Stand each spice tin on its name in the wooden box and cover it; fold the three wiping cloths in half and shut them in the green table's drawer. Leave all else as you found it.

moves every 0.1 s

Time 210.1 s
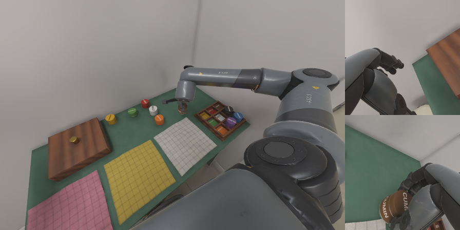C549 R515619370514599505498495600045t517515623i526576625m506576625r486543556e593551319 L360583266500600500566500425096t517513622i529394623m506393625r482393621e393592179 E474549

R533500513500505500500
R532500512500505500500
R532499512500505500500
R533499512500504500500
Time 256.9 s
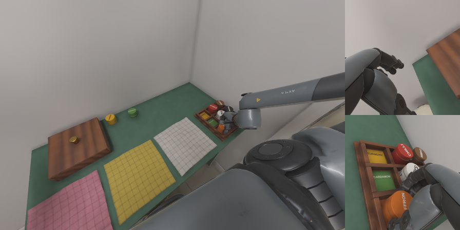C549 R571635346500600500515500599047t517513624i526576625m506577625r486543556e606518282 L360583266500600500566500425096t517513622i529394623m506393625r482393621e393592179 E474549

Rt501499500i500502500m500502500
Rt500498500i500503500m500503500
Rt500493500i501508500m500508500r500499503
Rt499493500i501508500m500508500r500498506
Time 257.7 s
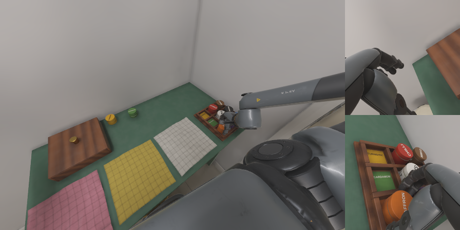C549 R571635346500600500515500599064t517506624i527586625m506586625r487540565e606518282 L360583266500600500566500425096t517513622i529394623m506393625r482393621e393592179 E474549

hold
hold
R500495500
R500489500
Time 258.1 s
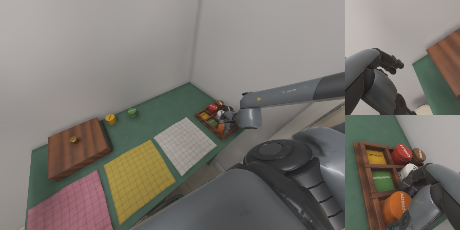C549 R571634346500600500516500599063t517507624i527586625m506586625r487540566e605517281 L360583266500600500566500425096t517513622i529394623m506393625r482393621e393592179 E474549

R500481500
R498476500
R492477501
R486481503500499500500
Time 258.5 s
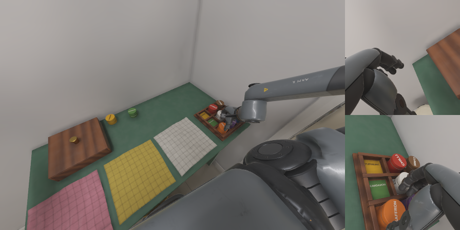C549 R569624347500600500515500599063t517507624i527586625m506586625r487540566e603512276 L361583266500600500566500425096t517513622i529394623m506393625r482393621e393592179 E474549

R477489506500497500500
R470496508500496500500
R467499508500496500500
R466500508500496500500
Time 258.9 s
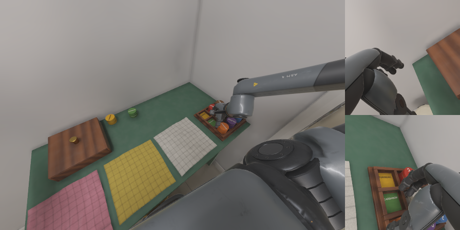C549 R555622349500600500510500600063t517507624i527586625m506586625r487540566e604515280 L360583266500600500566500425096t517513622i529394623m506393625r482393621e393592179 E474549

R465500508500496500500
R465500508501496500500
R465500508501496500500
R465500508501496500500
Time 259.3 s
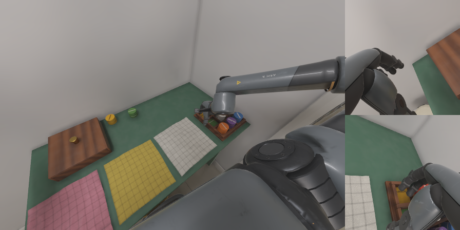C549 R540622353500600501504499600063t517507624i527586625m506586625r487540566e606525291 L360583266500600500566500425096t517513622i529394623m506393625r482393621e393592179 E474549

R465500508500496500500
R466500508500496500500
R465501507501496501500
R465501507501496501500
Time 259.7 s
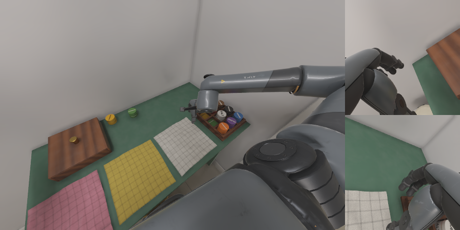C549 R524623356500600501498499600063t517507624i527586625m506586625r487540566e604538303 L360583266500600500566500425096t517513622i529394623m506393625r482393621e393592179 E474549

R465500508501496500500
R466500508501496500500e484524525
R466500508500496500500
R465500508500496500500
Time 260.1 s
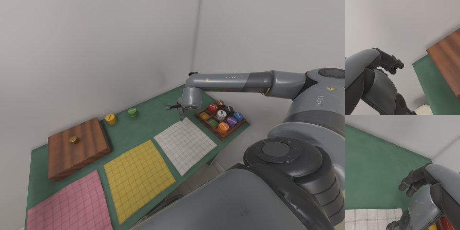C549 R509622360500600501492499600063t517507624i527586625m506586625r487540566e597550315 L361583266500600500566500425096t517513622i529394623m506393625r482393621e393592179 E474549

R465500507501496500500
R465500507501496500500
R465500507501496501500
R466500507501496501500
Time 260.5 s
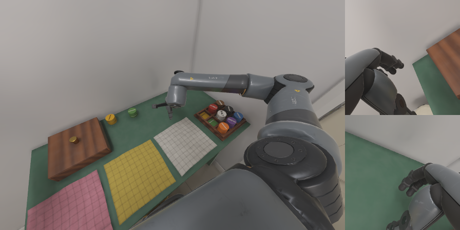C549 R493623363500600502486498599063t517507624i527586625m506586625r487540566e587559324 L361583266500600500566500425096t517513622i529394623m506393625r482393621e393592179 E474549

R466500508501496500500
R465500508500496500500
R465500508500496500500
R466500507501496500500
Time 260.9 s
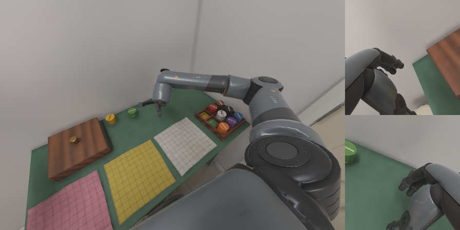C549 R478623366500600502480498598063t517507624i527586625m506586625r487540566e574565330 L361583266500600500566500425096t517513622i529394623m506393625r482393621e393592179 E474549

R466500507501496501500
R466500508501496501500
R466500508501496500500
R465500507501496500500
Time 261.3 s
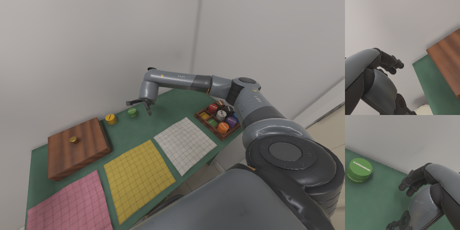C549 R463623370500600503474497597063t517507624i527586625m506586625r487540566e560568334 L360583266500600500566500425096t517513622i529394623m506393625r482393621e393592179 E474549

R465500507501496501500
R466500508501496501500
R466500508501497501500
R466500508501497500500
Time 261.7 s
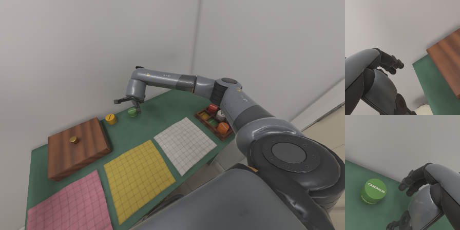C549 R447623373499600504469496595063t517507624i527586625m506586625r487540566e546569335 L360583266500600500566500425096t517513622i529394623m506393625r482393621e393592179 E474549

R467502507501496500500
R470504507500496501500
R478514507
R487523507501499501500
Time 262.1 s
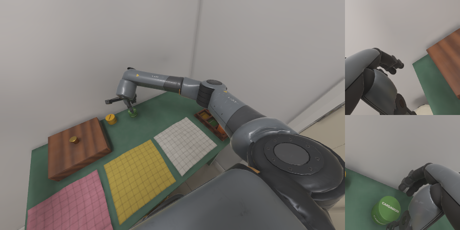C549 R436627376499600504465496593063t517507624i527586625m506586625r487540566e534570334 L361583266500600500566500425096t517513622i529394623m506393625r482393621e393592179 E474549

R494527506
R498526503
R499520501500500500500
R500514500
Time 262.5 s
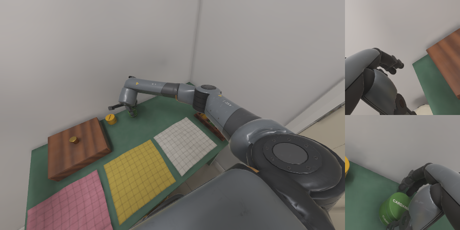C549 R434637378499600504464496593063t517507624i527586625m506586625r487540566e530574333 L361583266500600500566500425096t517513622i529394623m506393625r482393621e393592179 E474549

hold
R501502500
hold
hold
Rt500502500i500498500m500497500
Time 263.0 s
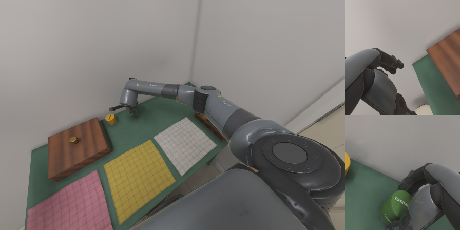C549 R435639378499600504464495593063t517507624i527586625m506586625r487540566e530575332 L361583266500600500566500425096t517513622i529394623m506393625r482393621e393592179 E474549

Rt500508500i499492500m500492500
Rt500511500i499489500m500488500
Rt500511500i499489500m500489500
R500500500t500497500i500495500m500495500
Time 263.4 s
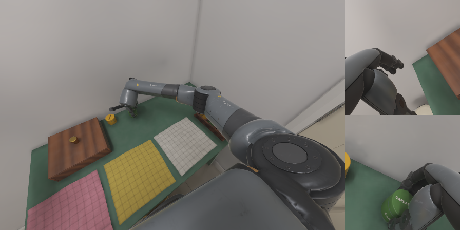C549 R435639378499600504464495593047t517514624i526577625m506576625r487540566e530575332 L361583266500600500566500425096t517513622i529394623m506393625r482393621e393592179 E474549

Rt500502499i500499499m500499499
Rt501511498i500496499m500496498r500500498
Rt501521497i500494499m500494498r500500497
Rt501521497i499491499m500492498
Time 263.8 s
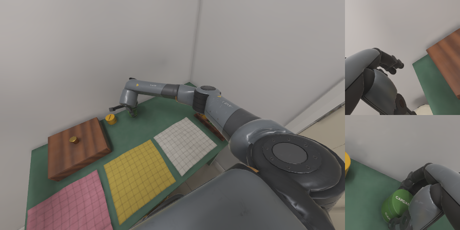C549 R435639378499600504464496593045t517515623i526577625m506576624r487540564e530575332 L361583266500600500566500425096t517513622i529394623m506393625r482393621e393592179 E474549

Rt501521497i499489499m500490498r500500497
Rt502520497i499488498m500489497r500500497
hold
Ri499489498r500500497
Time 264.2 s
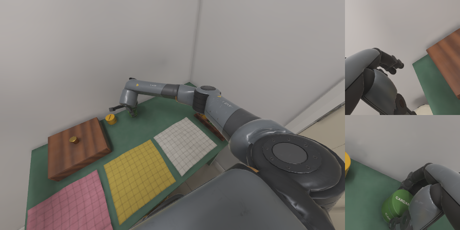C549 R435639378499600504464495593044t516515623i526576625m506575624r487540561e530575332 L361583266500600500566500425096t517513622i529394623m506393625r482393621e393592179 E474549

R500499500
R501494499e502502500
R501488499m500490498r500501498
R501482498
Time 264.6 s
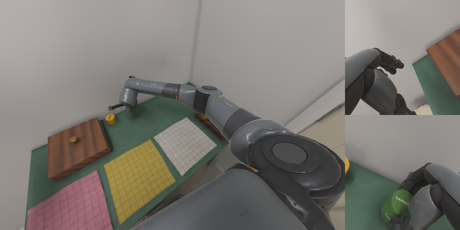C549 R435635377499600504464495593044t516515623i526576625m506575624r487541558e531575332 L361583266500600500566500425096t517513622i529394623m506393625r482393621e393592179 E474549

R502475497
R503470497r500501499
R505470497
R512475496500501500500
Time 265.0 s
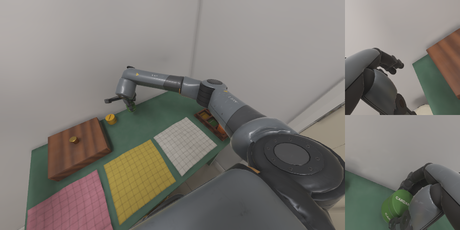C549 R437623376499600505464495593044t516515623i526576625m506575625r487542557e534570334 L361583266500600500566500425096t517513622i529394623m506393625r482393621e393592179 E474549

R520484495500503500500
R528492495500504500500
R533497495499504500500
R534499495499504500500
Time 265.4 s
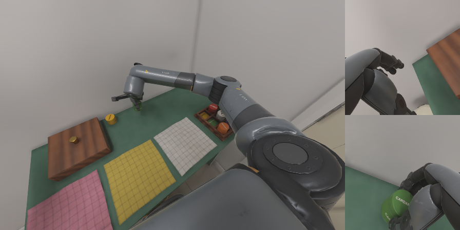C549 R449620374498600505470495595044t516515623i526576625m506575625r487542557e545567336 L360583266500600500566500425096t517513622i529394623m506393625r482393621e393592179 E474549

R534500495500504499500e529500498
R534500495500504499500e531501496
R535500495500504500500
R535500495500504500500
